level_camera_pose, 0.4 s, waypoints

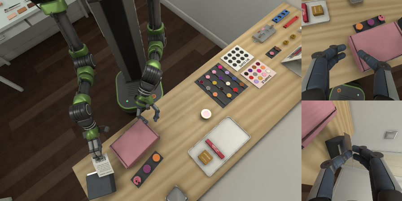R -324 791 54, 26 34 -90, 10 -94 -33, 0, tips 0 -6 144, 12 8 146, -12 8 146. L -78 795 230, 20 77 -61, -95 0 -32, 28, tips 0 23 145, 12 -22 146, -12 -22 147. Base. Camera 941, -9 92 39, 100 10 0
R419698264526534410510406467000t500500500i500500500m500500500 L480699308520577439405500468028t500500500i500500500m500500500 B500500500

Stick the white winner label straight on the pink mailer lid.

R436695279539534415515406469000t500506497i500495497m500495497 L480699308520577439405500469027
